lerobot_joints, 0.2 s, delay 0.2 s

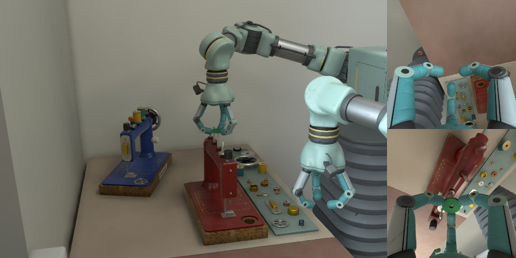R joints 109 16 -100 85 -105 105 31, 524 -40 238, 0 0 -100, -100 -4 0, 30, tips 0 -24 132, 20 11 132, -20 11 132. L joints 91 67 -84 132 -124 116 44, 359 302 167, 0 0 -100, 95 30 0, 33, tips 0 24 133, 21 -12 132, -21 -12 132. Torso joints 349. Base. Camera 711 1112 600, -10 -95 -29, -99 11 -3
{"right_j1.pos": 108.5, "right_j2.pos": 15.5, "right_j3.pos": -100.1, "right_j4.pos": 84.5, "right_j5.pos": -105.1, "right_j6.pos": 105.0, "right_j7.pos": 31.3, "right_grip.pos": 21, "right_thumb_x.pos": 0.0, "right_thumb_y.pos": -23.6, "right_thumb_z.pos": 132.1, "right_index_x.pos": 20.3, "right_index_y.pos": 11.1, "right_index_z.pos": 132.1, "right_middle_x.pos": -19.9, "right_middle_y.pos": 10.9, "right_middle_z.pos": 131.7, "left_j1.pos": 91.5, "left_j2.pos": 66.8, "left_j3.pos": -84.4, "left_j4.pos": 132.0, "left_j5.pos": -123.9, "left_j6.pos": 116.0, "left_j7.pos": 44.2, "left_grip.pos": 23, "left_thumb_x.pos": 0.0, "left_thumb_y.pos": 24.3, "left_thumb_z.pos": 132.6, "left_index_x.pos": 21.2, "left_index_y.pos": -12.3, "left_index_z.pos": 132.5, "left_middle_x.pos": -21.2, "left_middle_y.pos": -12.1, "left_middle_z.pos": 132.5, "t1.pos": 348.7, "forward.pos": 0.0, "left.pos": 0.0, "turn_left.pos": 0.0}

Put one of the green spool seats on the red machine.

{"right_j1.pos": 107.5, "right_j2.pos": 15.6, "right_j3.pos": -100.3, "right_j4.pos": 85.0, "right_j5.pos": -105.7, "right_j6.pos": 104.0, "right_j7.pos": 32.1, "right_grip.pos": 10, "right_thumb_x.pos": 0.0, "right_thumb_y.pos": -21.3, "right_thumb_z.pos": 131.1, "right_index_x.pos": 16.9, "right_index_y.pos": 9.1, "right_index_z.pos": 130.6, "right_middle_x.pos": -15.8, "right_middle_y.pos": 8.8, "right_middle_z.pos": 130.7, "left_j1.pos": 91.5, "left_j2.pos": 66.8, "left_j3.pos": -84.4, "left_j4.pos": 132.0, "left_j5.pos": -123.9, "left_j6.pos": 116.0, "left_j7.pos": 44.2, "left_grip.pos": 23, "left_thumb_x.pos": 0.0, "left_thumb_y.pos": 24.4, "left_thumb_z.pos": 132.7, "left_index_x.pos": 21.4, "left_index_y.pos": -12.6, "left_index_z.pos": 132.6, "left_middle_x.pos": -21.7, "left_middle_y.pos": -12.6, "left_middle_z.pos": 132.6, "t1.pos": 348.7, "forward.pos": 0.1, "left.pos": 0.0, "turn_left.pos": 0.0}
